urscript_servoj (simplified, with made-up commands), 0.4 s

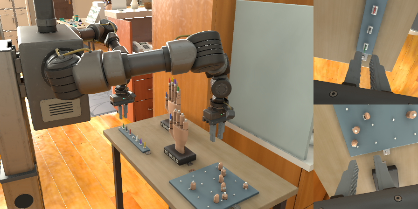R joints 102 21 -123 82 -63 15 54, 594 -222 174, 0 0 -100, -99 -13 0, 28. L joints 91 42 -124 127 -62 -19 87, 376 290 86, 0 0 -100, -99 -13 0, 15. Torso joints 789. Base. Camera -26 -1089 749, 36 85 -39, 92 -40 -1
right: servoj([1.7736, 0.3619, -2.1417, 1.4308, -1.0986, 0.2587, 0.9443])
right: rq_move(191)
left: servoj([1.5914, 0.7381, -2.1681, 2.2089, -1.0741, -0.3235, 1.5129])
left: rq_move(220)
set_torso([0.789])
set_base([0.000, 0.000, 0.0000])

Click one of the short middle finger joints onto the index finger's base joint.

right: servoj([1.6560, 0.4086, -2.2217, 1.1602, -1.0213, 0.2995, 0.6812])
right: rq_move(184)
left: servoj([1.5905, 0.7384, -2.1683, 2.2082, -1.0735, -0.3240, 1.5116])
set_base([0.000, 0.000, 0.0001])
